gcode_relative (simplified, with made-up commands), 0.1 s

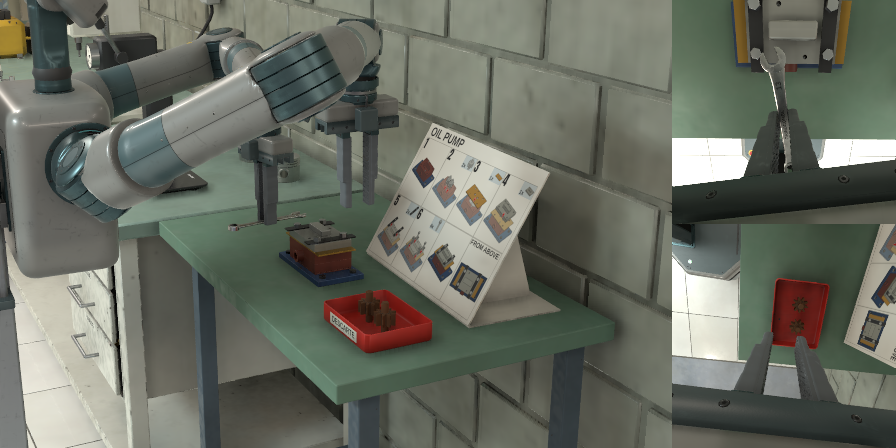R 480 -302 243, 0 0 -100, 100 0 0, 30. L 441 23 121, 0 -1 -100, 19 -98 1, 13. Camera -249 -1834 756, 39 87 -31, 91 -41 0

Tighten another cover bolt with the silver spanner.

T2 G91 G1 X-1.5 Y2.3 Z-4.2 A-0.1 B0.0 C-0.3 S0.1
